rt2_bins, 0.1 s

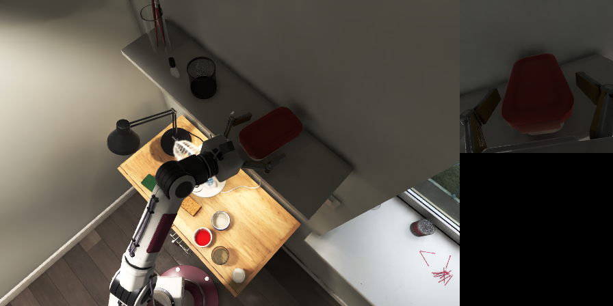R 485 -416 763, 54 -80 -27, -83 -56 0, 137. Camera 120 -320 1489, 40 0 -92, 0 -100 0

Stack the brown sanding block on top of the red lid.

0 128 128 128 128 128 128 4
